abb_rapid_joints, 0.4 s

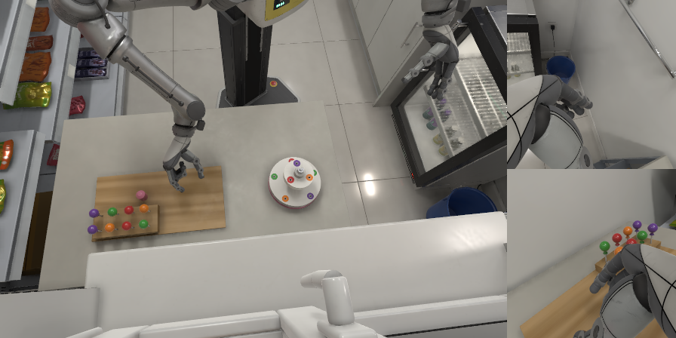R joints 46 115 -86 130 -164 59 0, 399 -628 103, 67 -3 -74, -4 -100 0, 35, tips 13 15 134, 16 86 136, 7 47 80, -11 44 72. L joints 84 43 -50 99 -117 90 -40, 652 -11 340, 30 -69 -66, -60 -67 44, 104, tips 9 10 133, 25 -112 135, 6 -113 135, -11 -113 131. Torso joints 712. Base. Camera 727 -667 950, -27 24 -93, 63 78 2
T_ROB_R: MoveAbsJ [46.0,115.2,-86.0,129.9,-163.7,58.5,-0.3], vmax, fine, tool0;
T_ROB_R: g_MoveTo 35.4;
T_ROB_R: Set_thumb [12.8,15.1,134.0];
T_ROB_R: Set_index [16.1,86.4,135.6];
T_ROB_R: Set_middle [6.6,47.1,80.0];
T_ROB_R: Set_ring [-10.7,43.6,71.5];
T_ROB_L: MoveAbsJ [83.9,43.2,-50.3,99.4,-116.5,89.6,-39.8], vmax, fine, tool0;
T_ROB_L: g_MoveTo 103.7;
T_ROB_L: Set_thumb [8.8,9.9,133.1];
T_ROB_L: Set_index [24.9,-112.5,134.8];
T_ROB_L: Set_middle [6.5,-112.6,135.3];
T_ROB_L: Set_ring [-11.4,-113.2,131.3];
Set_torso [711.7];
Set_base [0.0,0.0,0.0];

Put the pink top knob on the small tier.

T_ROB_R: MoveAbsJ [42.1,116.2,-88.9,122.1,-160.7,57.3,6.1], vmax, fine, tool0;
T_ROB_R: g_MoveTo 35.6;
T_ROB_R: Set_thumb [12.3,15.5,133.9];
T_ROB_R: Set_index [16.2,86.5,135.6];
T_ROB_R: Set_middle [7.0,46.7,80.1];
T_ROB_R: Set_ring [-10.6,43.6,70.8];
Set_base [0.1,0.0,0.0];
